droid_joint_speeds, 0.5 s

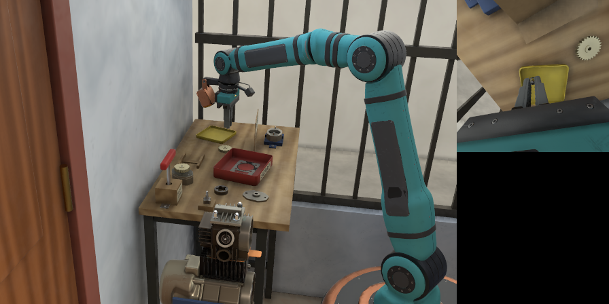R joints 45 16 92 0 72 -27, 587 -530 47, 0 0 -100, 31 95 0, 9. Base. Camera 590 1138 712, 0 -91 -42, -100 -1 3

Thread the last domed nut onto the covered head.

[-0.13, -0.19, -0.02, 0.00, 0.20, -0.55, 1.00, 0.000, 0.000, 0.000]
